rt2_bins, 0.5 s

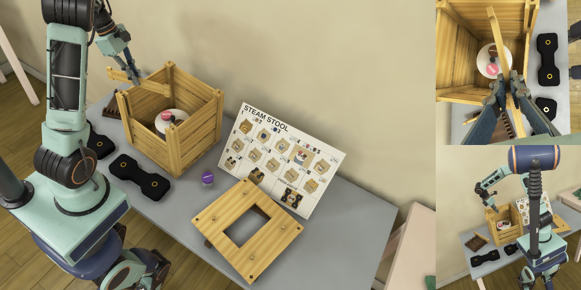R 435 168 373, 11 -39 -92, -97 -24 -1, 8. Base. Camera -162 -535 1116, 55 32 -78, 56 -82 6

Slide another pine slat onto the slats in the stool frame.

0 101 84 114 127 129 70 255 128 128 128
